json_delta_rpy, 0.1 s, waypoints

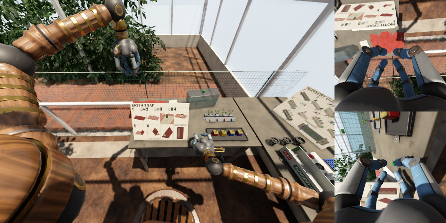R 574 -151 877, 86 14 -49, -46 64 -61, 36, tips 0 -27 179, 28 0 179, 1 28 179, -27 0 179. L 705 342 1290, 0 0 -100, -79 62 0, 31, tips 0 25 179, 25 0 179, 0 -25 179, -25 0 179. Base. Camera 114 14 1630, 66 12 -74, 17 -98 0

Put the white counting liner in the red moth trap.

{"right": {"position": {"x": 1.0, "y": 0.4, "z": 4.6}, "rotation": {"roll": -0.5, "pitch": 5.7, "yaw": -0.6}, "grip": 0.16, "thumb": {"thumb_x": 0.0, "thumb_y": 1.0, "thumb_z": 0.0}, "index": {"index_x": -3.7, "index_y": -0.6, "index_z": -0.1}, "middle": {"middle_x": -1.0, "middle_y": -3.8, "middle_z": 0.0}, "ring": {"ring_x": 1.3, "ring_y": 0.0, "ring_z": -0.1}}, "left": {"position": {"x": 0.0, "y": 0.1, "z": -0.5}, "rotation": {"roll": 0.1, "pitch": 0.0, "yaw": 0.7}, "thumb": {"thumb_x": 0.0, "thumb_y": -0.5, "thumb_z": -0.7}, "index": {"index_x": 0.0, "index_y": -0.2, "index_z": -0.5}, "middle": {"middle_x": 0.0, "middle_y": 0.1, "middle_z": -0.5}, "ring": {"ring_x": 0.0, "ring_y": -0.2, "ring_z": -0.5}}}
